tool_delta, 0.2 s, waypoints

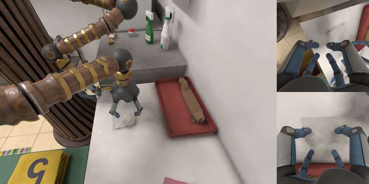R -90 533 391, -6 100 2, 60 2 80, 109, tips 0 -64 179, 65 0 179, 0 64 179, -65 0 179. L -264 533 502, 51 86 -9, 71 -36 60, 41, tips 0 30 179, 31 0 179, 0 -31 179, -31 0 179. Base. Camera 1419, -4 74 68, 100 5 0

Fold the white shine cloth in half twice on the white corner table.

R515505504501502501501t500500500i500500500m500501500r500500500 L502483495495492502502t500502500i502500500m500498500r498500500 B500500500
